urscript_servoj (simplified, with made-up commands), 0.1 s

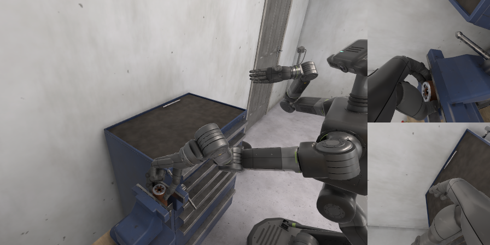R joints 72 32 -20 142 -128 84 -29, 398 -52 1244, 28 95 15, 91 -22 -34, 96, tips 15 -12 123, 21 106 124, 4 106 125, -13 107 122, -28 104 102. L joints 71 8 51 111 -32 -103 -84, 405 603 1022, -4 54 -84, -99 -12 -4, 31, tips 15 -23 124, 25 -70 126, 6 -69 125, -10 -43 56, -22 -42 50. Torso joints 225. Camera 88 856 1478, 57 -66 -49, -76 -65 -1
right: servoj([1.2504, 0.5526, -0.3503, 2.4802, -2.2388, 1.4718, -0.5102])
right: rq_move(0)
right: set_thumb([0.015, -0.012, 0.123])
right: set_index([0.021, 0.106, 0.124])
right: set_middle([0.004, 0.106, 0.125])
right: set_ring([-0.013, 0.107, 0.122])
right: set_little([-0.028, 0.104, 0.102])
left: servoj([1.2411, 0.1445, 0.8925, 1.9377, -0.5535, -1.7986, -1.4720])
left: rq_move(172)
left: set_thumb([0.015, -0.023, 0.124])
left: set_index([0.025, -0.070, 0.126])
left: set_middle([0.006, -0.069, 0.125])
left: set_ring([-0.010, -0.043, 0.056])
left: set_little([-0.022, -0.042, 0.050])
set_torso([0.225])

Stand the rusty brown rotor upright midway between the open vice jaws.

left: servoj([1.2402, 0.1454, 0.8938, 1.9389, -0.5536, -1.7998, -1.4732])
left: set_thumb([0.015, -0.022, 0.124])
left: set_index([0.025, -0.071, 0.126])
left: set_middle([0.006, -0.070, 0.125])
left: set_ring([-0.010, -0.043, 0.055])
left: set_little([-0.021, -0.041, 0.051])
